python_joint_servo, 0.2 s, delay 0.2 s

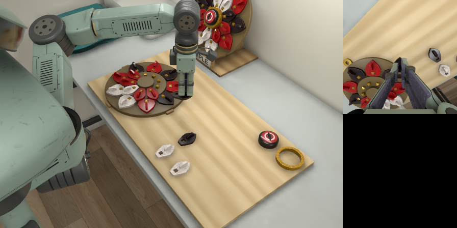R joints -64 104 78 109 73 96 0, 674 54 107, 0 -1 -100, -74 -67 0, 6. Torso joints 589. Base. Camera 95 -487 787, 49 51 -71, 71 -70 -2
arm.servo_j([-1.114, 1.811, 1.357, 1.906, 1.267, 1.684, 0.004])
arm.gripper.move(0.006)
torso.move(0.589)
base.move(0.000, 0.000, 0.000)

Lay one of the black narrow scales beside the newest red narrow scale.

arm.servo_j([-1.262, 1.769, 1.393, 1.825, 1.336, 1.688, 0.613])
arm.gripper.move(0.004)
